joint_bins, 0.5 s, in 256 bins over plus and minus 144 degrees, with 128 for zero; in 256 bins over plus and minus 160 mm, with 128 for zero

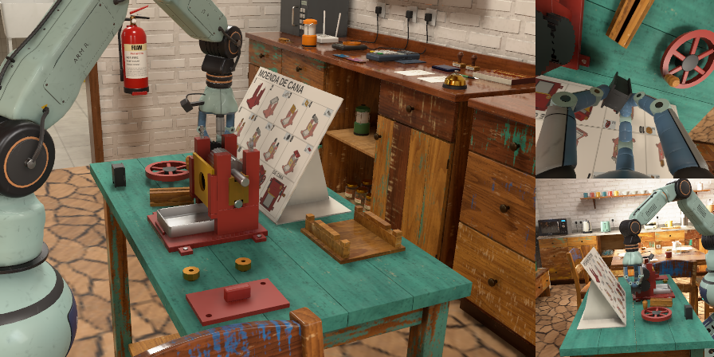R joints -36 29 86 -3 56 -42, 424 337 115, -3 6 -100, 20 98 5, 14, tips 0 -32 146, 5 5 145, -5 4 146. Torso joints 206. Base. Camera -23 -994 540, 38 86 -34, 92 -39 2

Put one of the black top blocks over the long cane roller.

136 117 131 140 137 107 71 128 128 128 128 128 128 128 128 128 128 128 128 128
